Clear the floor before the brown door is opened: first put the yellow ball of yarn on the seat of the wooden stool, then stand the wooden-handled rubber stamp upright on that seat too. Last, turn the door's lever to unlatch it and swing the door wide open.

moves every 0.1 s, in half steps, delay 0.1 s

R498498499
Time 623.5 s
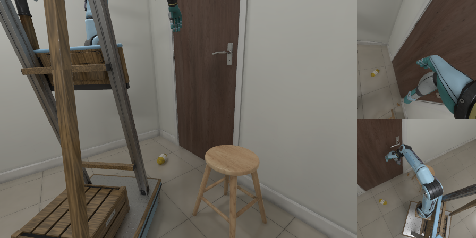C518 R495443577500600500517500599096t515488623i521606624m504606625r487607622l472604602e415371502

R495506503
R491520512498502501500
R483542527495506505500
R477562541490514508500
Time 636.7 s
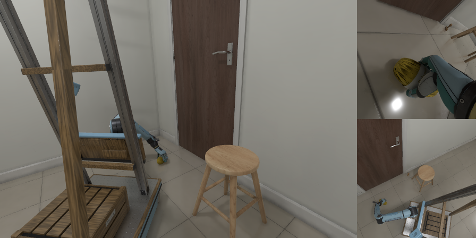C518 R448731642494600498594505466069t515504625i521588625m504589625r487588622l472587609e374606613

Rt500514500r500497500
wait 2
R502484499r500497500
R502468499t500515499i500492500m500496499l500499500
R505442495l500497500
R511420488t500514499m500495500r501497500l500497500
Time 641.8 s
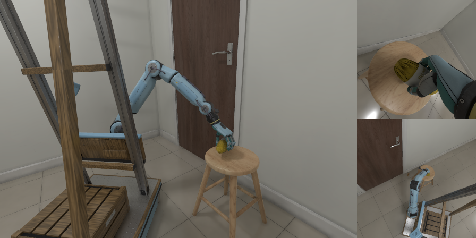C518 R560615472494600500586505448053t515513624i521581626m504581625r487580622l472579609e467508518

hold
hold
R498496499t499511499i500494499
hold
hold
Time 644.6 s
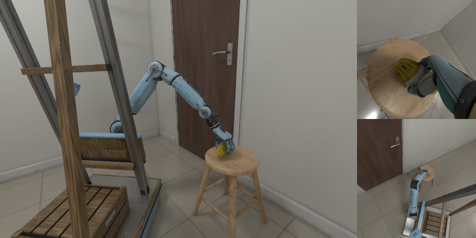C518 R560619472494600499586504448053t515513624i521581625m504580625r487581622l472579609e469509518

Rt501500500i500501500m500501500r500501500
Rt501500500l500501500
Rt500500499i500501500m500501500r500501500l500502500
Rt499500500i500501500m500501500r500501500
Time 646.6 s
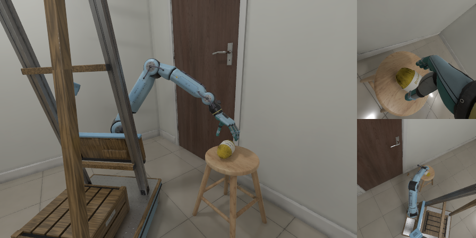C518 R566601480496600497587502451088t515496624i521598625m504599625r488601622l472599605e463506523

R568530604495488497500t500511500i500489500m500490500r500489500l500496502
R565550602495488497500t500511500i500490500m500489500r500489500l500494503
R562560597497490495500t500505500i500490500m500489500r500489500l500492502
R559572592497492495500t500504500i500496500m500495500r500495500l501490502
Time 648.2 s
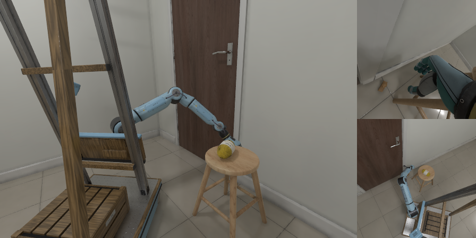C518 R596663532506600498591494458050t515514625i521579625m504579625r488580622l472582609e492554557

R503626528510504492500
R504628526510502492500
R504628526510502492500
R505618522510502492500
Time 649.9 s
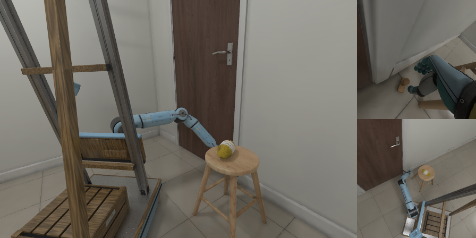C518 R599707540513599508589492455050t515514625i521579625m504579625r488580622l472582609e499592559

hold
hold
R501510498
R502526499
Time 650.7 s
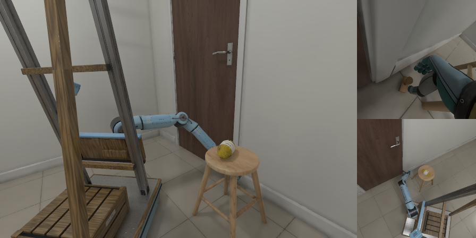C518 R600716540512599508589492455050t515514625i521579625m504579625r488580622l472582609e499600559

R505540503t500505500i500495500m500495500r500495500l500495500
R504530501i500495500r500495500
R501518502t500505500i500495500m500495500r500495500l500495500
Rt500505500i500495500m500495500r500494500l500495500
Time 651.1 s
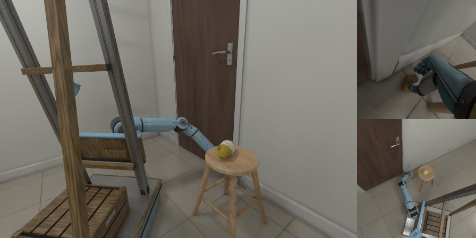C518 R601723541513599508589492455041t515518625i521574625m504574625r488575622l472577609e499610557

Ri500495500m500495500r500494500l500495500
Rt500505500i500495500m500495500r500494500l500495500
Rt500505500i500495500m500495500r500494500l500495500
Rt500505500i500495500m500495500r500494500l500495500
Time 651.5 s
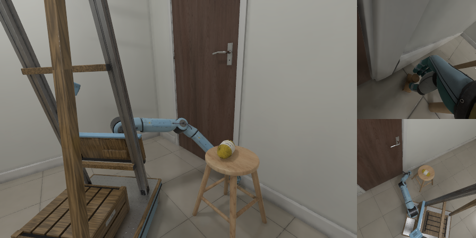C518 R601724541513599508589492455030t515524625i521568625m504568625r488568622l472571609e498611557

Rt500505500i500495500m500495500r500494500l500495500
Rt500506500i500495500m500495500r500494500l500495500
Rt500501500m500495500r500494500l500495500
Ri500500499m500495500r500494499l501494500
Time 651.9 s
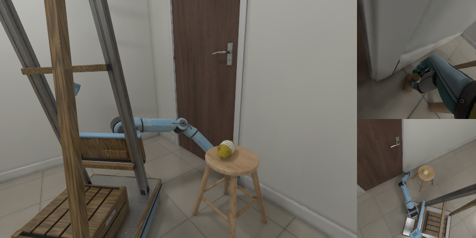C518 R601724541513599508589492455020t515528625i521564626m504562625r488560622l472564609e498611557

Rm500495500r500494499l501494500
Rt500508498i500496499m500500499r500498500
Rt501515497i500493499m500499499l500498500
Rt501517495i499491498m500498498
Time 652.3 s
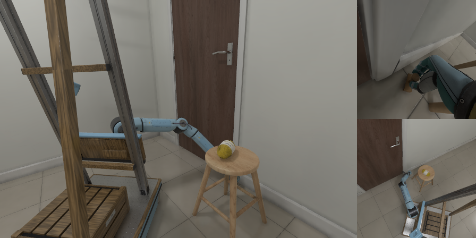C518 R601724541513599508589492455019t515528625i521563625m504560625r488555622l473558609e498611557

R501492498t501514496
R501484498i499490497m501496498e501490496
R501474498e499480496
R501464498i500489497e497472495
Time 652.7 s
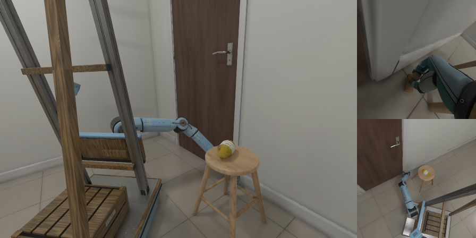C518 R601723541513599508589492455017t515530624i521564626m504560625r488555622l472558609e498611557

R500458500t502514496e497466495
R500448500e497456497
R500440500m500495498e497446497
R500440500t502515496e497448497
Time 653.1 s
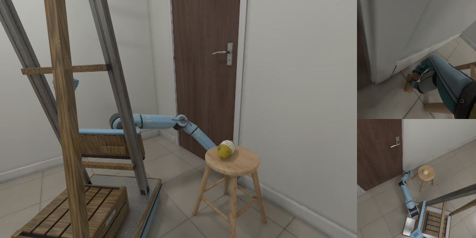C518 R601715541513599508589492455017t515530624i522563626m504560625r488555622l472558609e498605556

R500442500e497450497
R498448499i499489497e495458497
R498446499e495456497
R498446499e493456496
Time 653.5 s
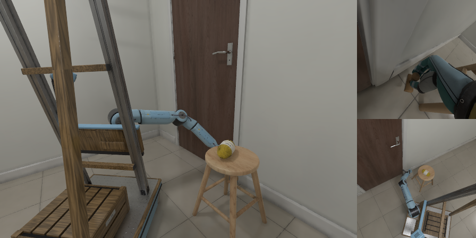C518 R601706540513599508589492455017t515530624i522563626m504560625r488555622l472558609e497595556

R500444500e495454495
R500448500e495456495
R501448498t503516495i499488496e495458495
R500446500e495456495
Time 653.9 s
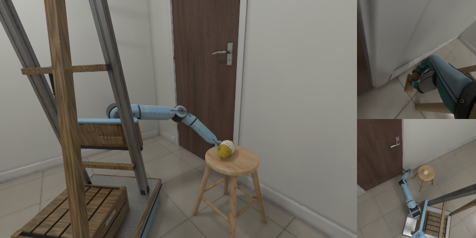C518 R601697540513599508589492455017t515530624i522563626m504560625r488555622l472558609e497587555

R501442498e495452497
R500448500e495456497
R498454499t502517495e495462497
R498454499i498487496e495462495
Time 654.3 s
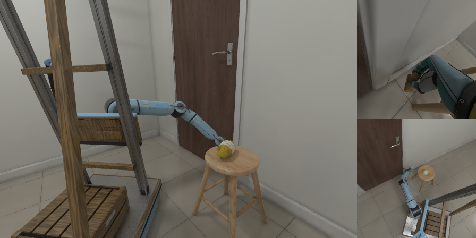C518 R601688540513599508589492455017t515530624i522563626m504560625r488555622l472558609e496579554

R498450499e495460495
R500446500e495456495
R500446500e495456495
R500446500e495456495
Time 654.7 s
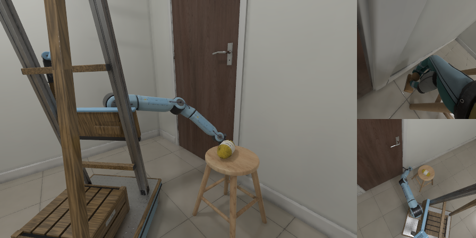C518 R601680540513599508589492455017t515530624i521563626m504560625r488555622l472558609e495572554

R500448500e495458495
R500450500e495460495
R498452499e495460495
R498448499e495456495
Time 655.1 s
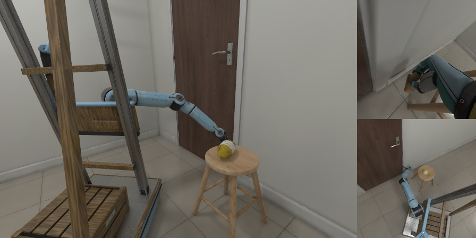C518 R601672540513599508589492455017t515530624i521563626m504560625r488555622l472558609e494565553

R500446500e495456495
R500448500e495458495
R500450500e495460495
R498452499e495460495
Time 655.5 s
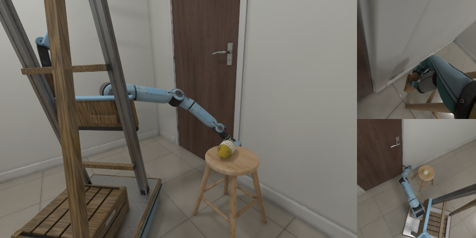C518 R601663541513599508589492455017t515530624i521563626m504560625r488555622l472558609e493557552

R500448500e495458495
R498452499e496460493
R500448500e496458493
R498450499e496458493
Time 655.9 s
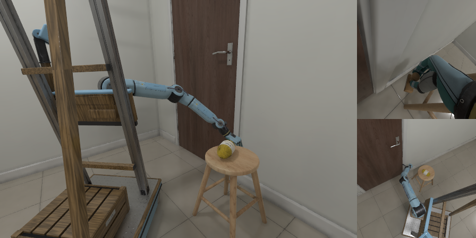C518 R601655541513599508589492455017t515530624i521563626m504560625r488555622l472558609e493550551

R500448500i500486495e495458495
R500454500e496464493
R499460502e494472490
R499470502e494480490
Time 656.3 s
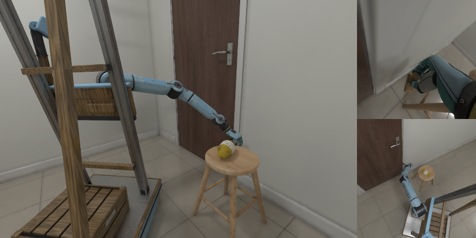C518 R601647541513599508589492455016t515530624i522563626m504560625r488555622l472558609e492543550

Re496490493
R498492499
hold
hold
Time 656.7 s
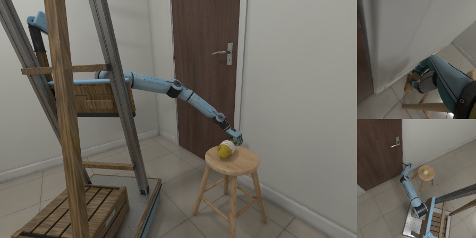C518 R601645541513599508589492455016t515530624i522563626m504560625r488555622l472558609e491540548

hold
hold
R498494499
R499486498e499492498
R499474498e499480496
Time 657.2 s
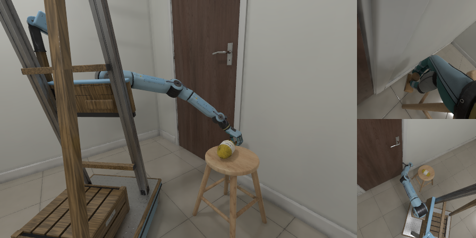C518 R601645541513599508589492455016t515530624i522563626m504560625r488555622l472558609e491540549

R501460498e498468493
R501450498t503516496m500496499e497456495
R498442499e499448498
R498440499e497446497
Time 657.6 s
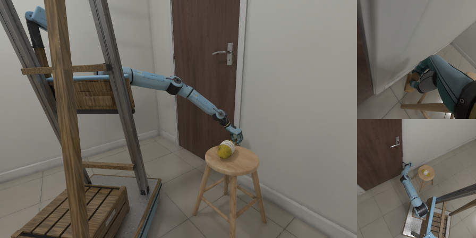C518 R601638541513599508589492455017t515529625i522562626m504560625r488555622l472558609e491535548

R498444499e497450495
R499450498e498458493
R499452498e496462491
R499450498e496460491
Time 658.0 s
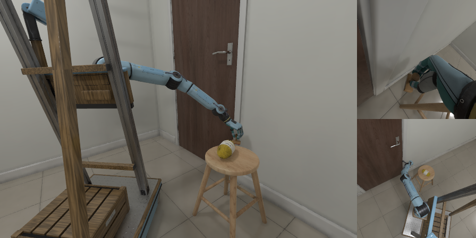C518 R601629541513599508589492455017t515529625i522562626m504560625r488555622l472558609e491526547

R501446498e496456491
R498450499e496458491
R498448499e496456491
R498446499e496454491
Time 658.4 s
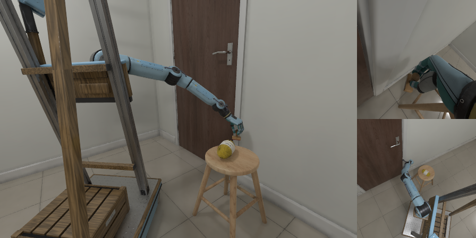C518 R601621540513599508589492455017t515529625i522562626m504560625r488555622l472558609e490519546

R500446500e496456491
R500448500e496458491
R498450499e496458491
R498446499e496454491
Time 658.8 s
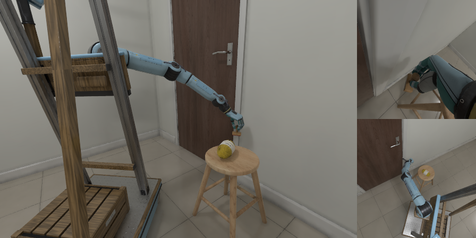C518 R601612540513599508589492455017t515529625i522562626m504560625r488555622l472558609e489511544

R498446499e497454489
R500444500e497454489
R500446500e497456489
R500446500e498456491
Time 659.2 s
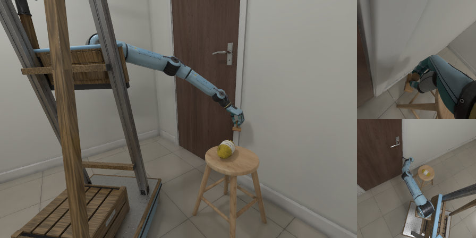C518 R601603541513599508589492455017t515529625i522562626m504560625r488555622l472558609e489503543

R498452499e496458491
R498452499e498460491
R498458499e497466487
R498464499e497474481
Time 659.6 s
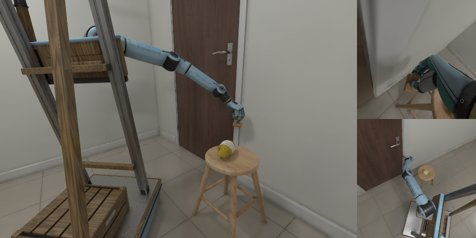C518 R601595541513599508589492455017t515529625i522562626m504560625r488555622l472558609e488495541

R498478499
hold
hold
hold
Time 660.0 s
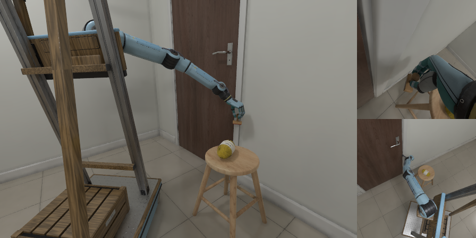C518 R601592541513599508589492455017t515529625i522562626m504560625r488555622l472558609e488492539

hold
hold
R498498485
R496500466
R494502436501500498500
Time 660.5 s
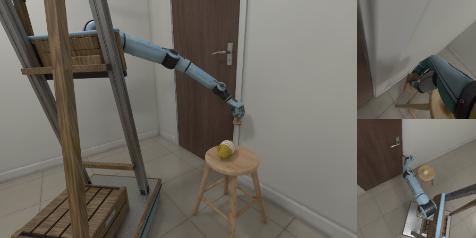C518 R601592540513599508589492455017t515529625i522562626m504560625r488555622l472558609e488492539

R493504416
R492504395499500498500
R491506382
R492506374499500498500
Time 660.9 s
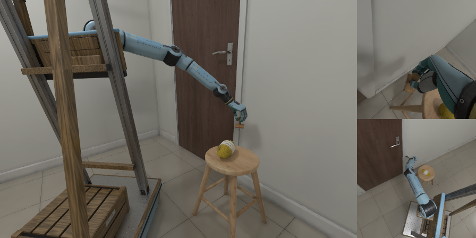C518 R600594525514599508589491455017t515529625i522562626m504560625r488555622l472558609e491488536

R490506371499500498500
R488506373499502498500
R486506372498502499500
R483506374
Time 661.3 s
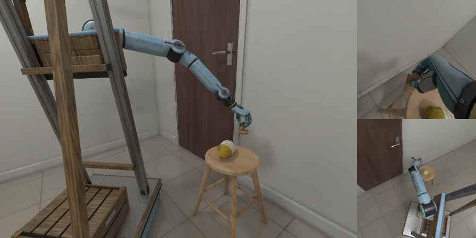C518 R599595503515599507588490454017t515529625i522562626m504560625r488555622l472558609e497482526

R479508373
R473510375
R466512377
R461518380501498502500
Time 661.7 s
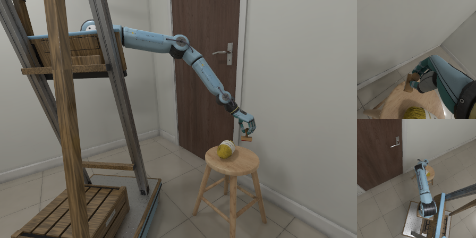C518 R595597481515599506588489454017t515529625i522562626m504560625r488555622l472558609e502478510

R457524386503496503500
R459536403
R464546424504496501500
R476550457
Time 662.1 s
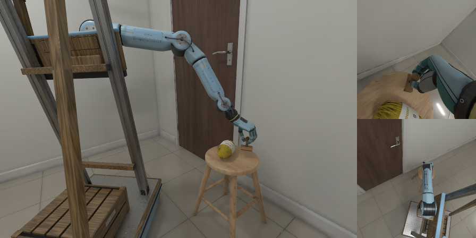C518 R588603462513599507589491456017t515529625i522562626m504560625r488555622l472558609e505476491

R487542478
R495528497
hold
hold
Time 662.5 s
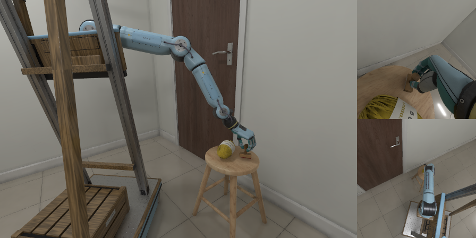C518 R586610458513599508590492457017t515529625i522562626m504560625r488555622l472558609e504483484

hold
R500496500
hold
R500500500
R498502499
R498506499
R498506499
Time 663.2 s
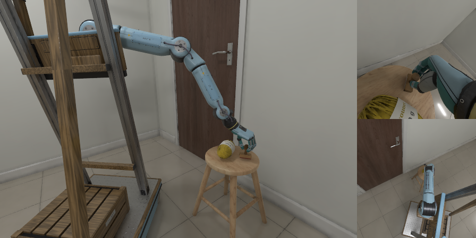C518 R586611458513599508590492457017t515529625i522562626m504560625r488555622l472558609e504484484

R498506499
R498506499
R498506499
R500506500
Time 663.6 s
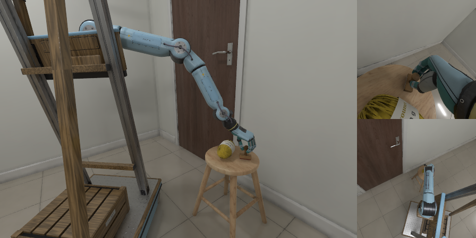C518 R586612458513599508590492457016t515529625i522562625m504559625r488555622l472558609e503485484

R500496500
Rt502517495i499486495r500499500l500499500
hold
hold
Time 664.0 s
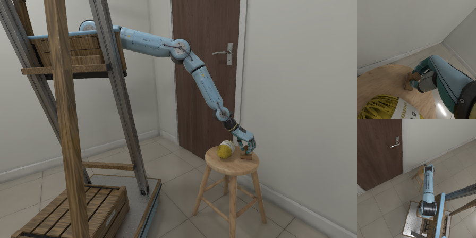C518 R586612458513599508590492456014t515531625i522561625m504559625r488555622l472557609e503486484

hold
hold
Rt502509498i499493498m500498499
Rt500501500i500499500m500499500
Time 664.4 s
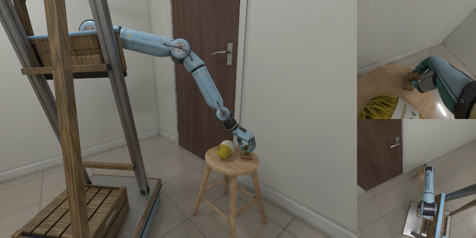C518 R586612458513599508590492457014t515531624i522561625m504559625r488554622l472557609e503485484

Rt500499500i500501500m500501500r500501500l500501500
hold
Rt500500499i500501500m500502500r500502500l500502500
Rt500499500r500502500l500502500
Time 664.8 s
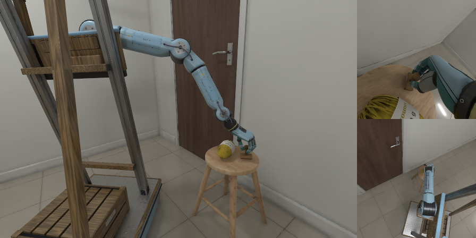C518 R586612458513599508590492457017t515529625i522563625m504560625r488555622l472557609e503485484

Rt500496500i500504500m500505500r500505500l500505500
Rt500493500i500508500m500509500r500508500l500510500
Rt500493500i499509500m500510500r500512500l501511500
Rl500509500
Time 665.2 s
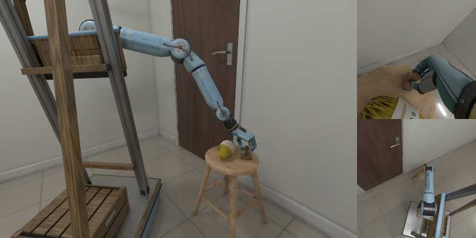C518 R586612458513599508590492457026t515525625i522567626m504565625r488560622l472563609e503485484

Rt500498500i499502500r500509500l500508500
hold
hold
hold
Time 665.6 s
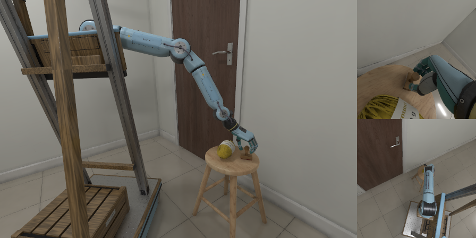C518 R586612458513599508590492457036t514521625i521573626m504572625r488572622l472574609e503485484

R496492499t501498500i500502500m500502500r500502500l500502500
R497478497t501496500i500504500m500504500r500504500l500504500
R495458497m500504500
R491436496t500498500
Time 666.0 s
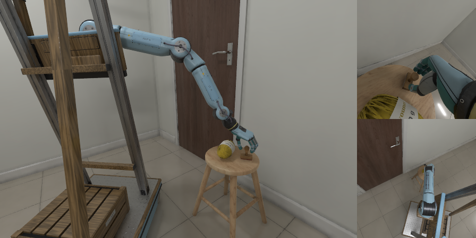C518 R586610458513599508590492457041t515518625i521575626m504575625r488575622l472578609e503484484

R487416501501496498500
R484396514500492494500
R483384533501484490500
R482384555500478484500
